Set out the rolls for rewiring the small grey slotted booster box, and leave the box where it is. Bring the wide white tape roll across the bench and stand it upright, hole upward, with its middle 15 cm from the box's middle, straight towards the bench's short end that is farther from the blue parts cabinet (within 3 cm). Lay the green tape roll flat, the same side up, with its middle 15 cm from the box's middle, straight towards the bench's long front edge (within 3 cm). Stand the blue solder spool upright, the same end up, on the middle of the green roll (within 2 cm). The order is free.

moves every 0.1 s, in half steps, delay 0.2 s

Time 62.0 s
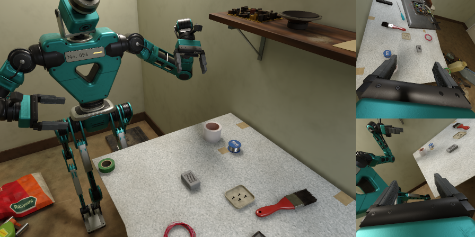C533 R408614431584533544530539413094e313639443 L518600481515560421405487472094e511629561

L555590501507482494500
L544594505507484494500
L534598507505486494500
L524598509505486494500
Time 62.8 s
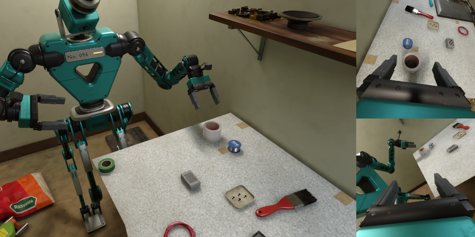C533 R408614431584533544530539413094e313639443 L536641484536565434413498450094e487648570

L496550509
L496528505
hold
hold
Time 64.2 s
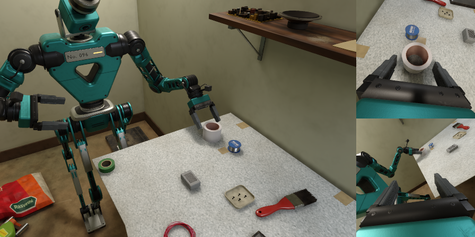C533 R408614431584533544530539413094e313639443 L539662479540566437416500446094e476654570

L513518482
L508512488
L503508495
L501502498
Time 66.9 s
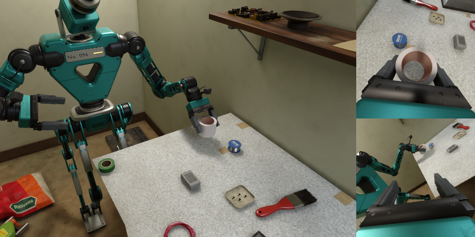C533 R408614431584533544530539413094e313639443 L534657466538566436414500449084e481656558

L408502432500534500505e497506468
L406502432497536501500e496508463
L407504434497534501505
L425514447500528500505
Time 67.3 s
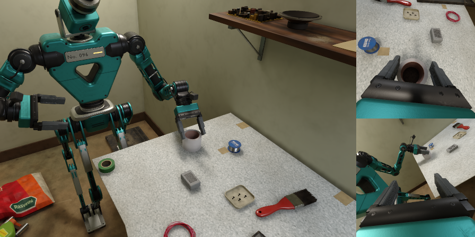C533 R408614431584533544530539413094e313639443 L516657453524566429405501469076e481657552

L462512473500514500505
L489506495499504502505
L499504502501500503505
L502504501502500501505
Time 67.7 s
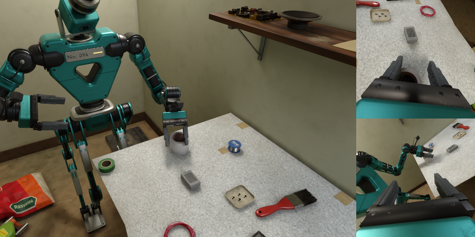C533 R407614431584533544530539413094e314639443 L501659442510565425401501488066e481658546

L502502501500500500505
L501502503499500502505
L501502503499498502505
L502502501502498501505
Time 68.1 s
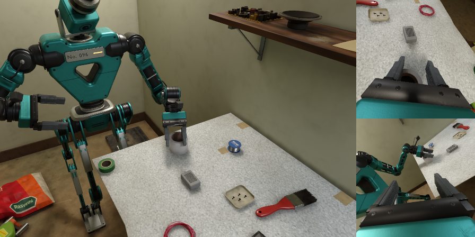C533 R407615431584533544530539413094e313639443 L501659442509566425401501489056e481658546

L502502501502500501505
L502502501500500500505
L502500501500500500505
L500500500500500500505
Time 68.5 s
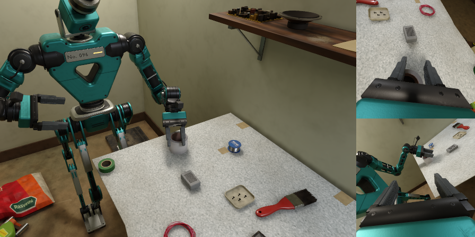C533 R408615431584533544530539413094e313639443 L501659442509566425401500488046e481658546

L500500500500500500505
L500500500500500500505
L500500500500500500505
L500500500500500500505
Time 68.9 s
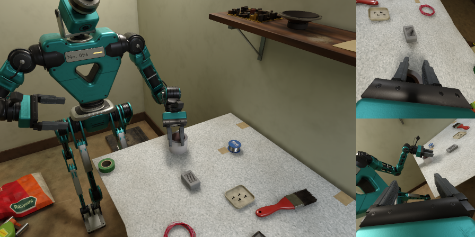C533 R408614431584533544530539413094e313639443 L501659442509566425401500489036e481658546

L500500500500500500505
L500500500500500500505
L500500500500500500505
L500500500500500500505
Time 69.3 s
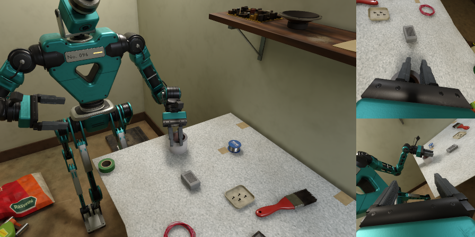C533 R408614431584533544530539413094e313639443 L501659442508566425401500489026e481658546

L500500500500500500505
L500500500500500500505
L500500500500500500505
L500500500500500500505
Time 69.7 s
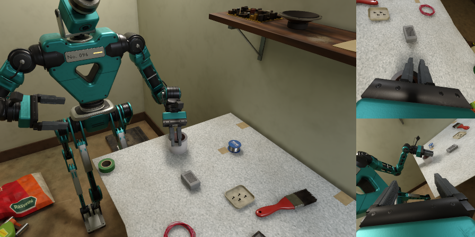C533 R408614431584533544530539413094e313639443 L501659442508566425401500489017e481658546

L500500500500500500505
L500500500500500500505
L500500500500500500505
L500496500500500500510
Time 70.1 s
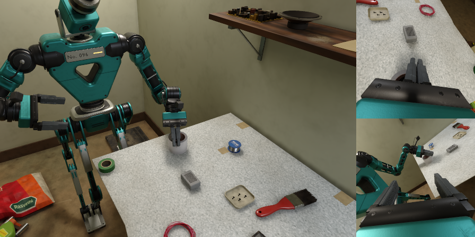C533 R408614431584533544530539413094e313639443 L501659442508566425401500489007e481658546

L500486500500500500512
L501474503500500500540
L502464510500498500540
L501460521500498500540
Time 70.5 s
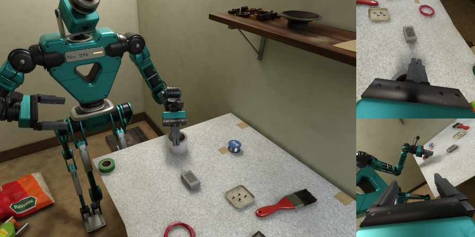C533 R408614431584533544530539413094e313639443 L501658442508566425401500489007e481658546

L501468540500496500540
L502480556500494500540
L504494557500494500540
L504504548500496500540
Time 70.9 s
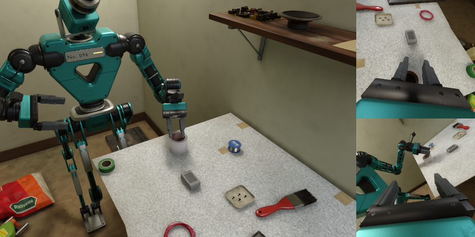C533 R408615431584533544530539413094e313639443 L502650447510566426401500487042e484656547

L504512535500496500534
L501516522
L500516513
L499514506
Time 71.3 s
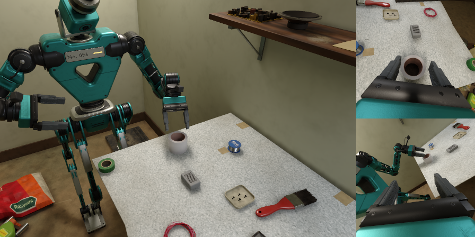C533 R407614431584533544530539413094e313639443 L502651458513566426401500483078e481656558

L499510502
hold
hold
hold
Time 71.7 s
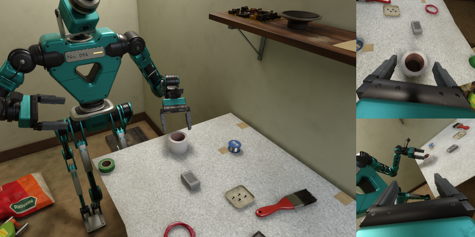C533 R408614431584533544530539413094e314639443 L502653460513566426402500483094e479656561

hold
L501516494
L504534486e482508496
L504548482
L503552479
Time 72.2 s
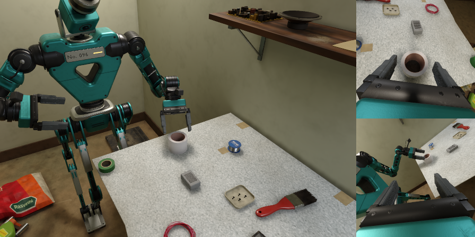C533 R407614431584533544530539413094e313639443 L502655459513566426401500483094e478656561

L503544484
L501532487
L502522492
L501514494
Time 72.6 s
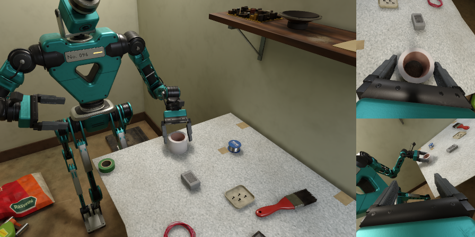C533 R408614431584533544530539413094e313639443 L503666455513566426401500483094e474658560

L502508496
L501502498
L500500500
L500500500500500500482
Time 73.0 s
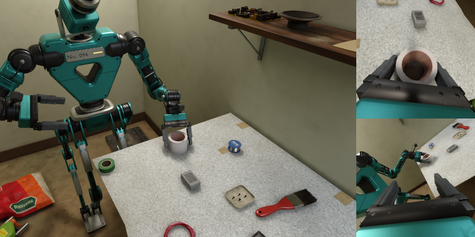C533 R408614431584533544530539413094e313639443 L504669453513566426402500483094e473658559

hold
hold
hold
hold
hold
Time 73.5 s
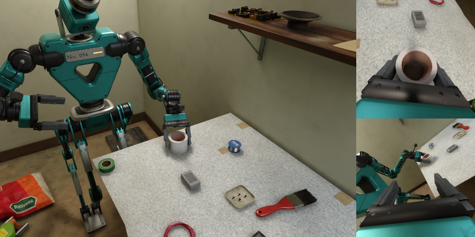C533 R408614431584533544530539413094e313639443 L504669453513566426402500483084e474658559

L500498500
L500490500500500500490
L498476499
L497462496
L497456492
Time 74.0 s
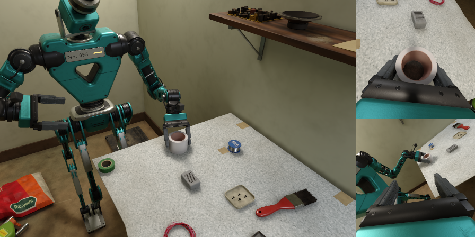C533 R408615431584533544530539413094e313639443 L504668453513566426402500483083e474658559

L496460489
L496470489
L497482492
L499494497
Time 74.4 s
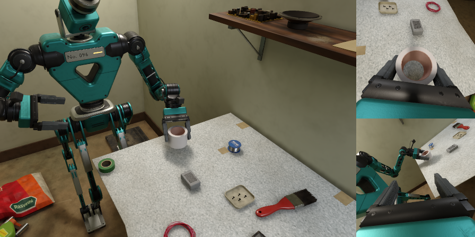C533 R408614431584533544530539413094e313639443 L503659452513566426402500483083e477658555

hold
hold
L491502482500504500505
L480504462500508500500
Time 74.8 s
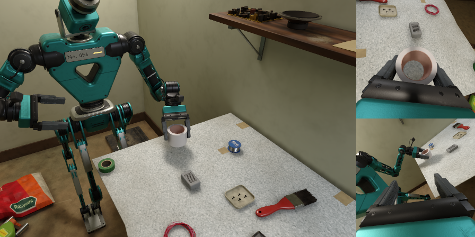C533 R408614431584533544530539413094e313639443 L502657451513566426402500483083e478658553

L472514447500514500500
L470528446500518500500
L478534461500512500500
L487534481498506499500
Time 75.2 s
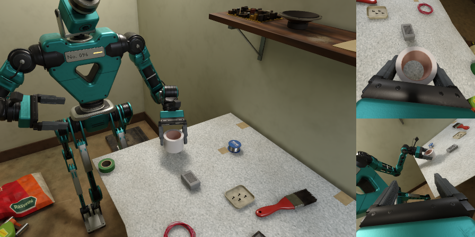C533 R408615431584533544530539413094e313639443 L498660442507566425400500491083e479658548

L494530493498504499500
L498524499
L500516500e490504502
L502510501
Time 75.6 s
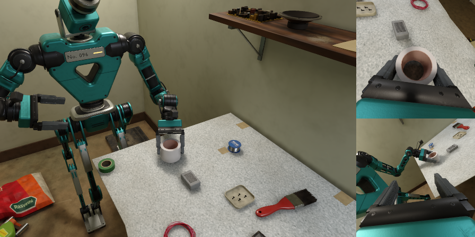C533 R408614431584533544530539413094e313639443 L496667438503566425400500496083e478659546

hold
L500502500502500501511
hold
L500502500500500500500
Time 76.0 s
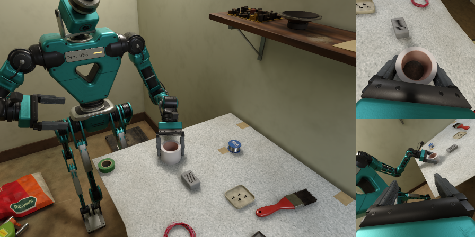C533 R408614431584533544530539413094e313639443 L496669438503566425400500496083e477659546

hold
hold
hold
R507518499496504503500 L498484508
R515536501491510505500 L498462519
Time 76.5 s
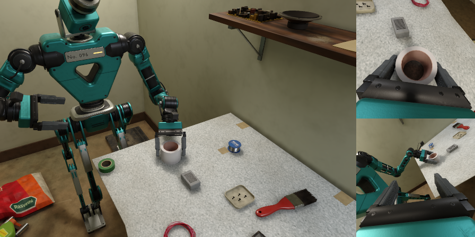C533 R408614431584533544530539413094e313639443 L496669438503566425400500496094e477659546

R522552499487514509500 L499438530
R526564497483518512500 L499424539
R529570496480522515500 L499422548
R528568498479524517500 L499428555e519488516
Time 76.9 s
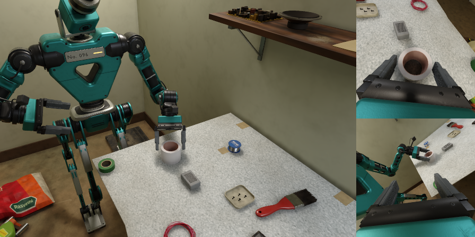C533 R411621431585538537523535409094e312640446 L495661442503566425400500496094e479658548

R528564498480524515500 L497446549
R526564497480524515500e509520519 L497464539
R529564496478524514500 L500484520
R530564497478524514500 L501496507
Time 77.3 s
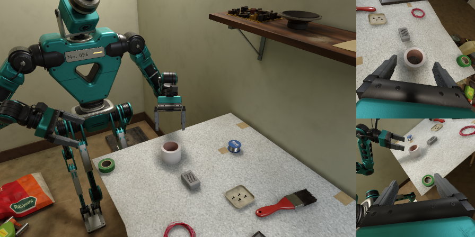C533 R417636430584552515504522403094e311642450 L495646453503566425400500495094e483656551

R530566497480522515500 L500500500
R530562497482520514500
R525550499489514510500
R518534500494506504500
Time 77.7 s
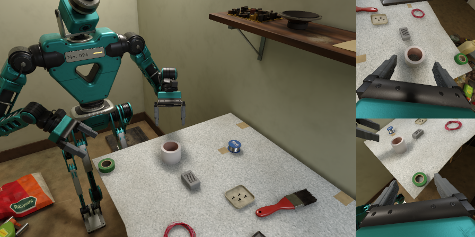C533 R423649430580560495487508401094e317648455 L495644456503566425400500496094e484655552

R509518500 L500500500
hold
hold
hold
